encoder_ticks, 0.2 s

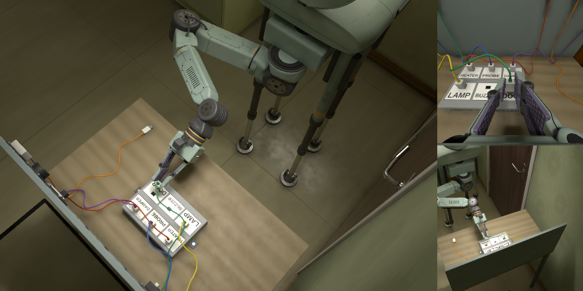R joints 80 96 -75 139 -131 70 72, 745 -65 106, 87 -6 -48, -6 -100 1, 17. Torso joints 518. Camera 1004 316 1250, -35 -25 -90, -63 77 3
2957,3145,1192,3624,552,2843,2866,17,518

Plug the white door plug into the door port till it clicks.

2956,3093,1135,3626,397,2818,2894,0,518
